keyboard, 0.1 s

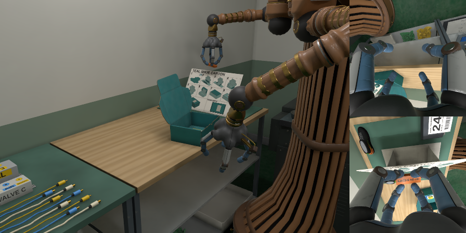R 254 308 2010, 0 100 1, -1 1 -100, 36, tips 0 -27 178, 25 -2 177, -2 29 177, -31 3 177. L 183 512 1001, -10 92 38, -20 36 -91, 109, tips 0 64 179, 64 0 179, 0 -64 179, -65 0 179. Base. Camera 642, 0 33 94, 100 1 0

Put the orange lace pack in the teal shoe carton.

R> a1 s26 q1 x15
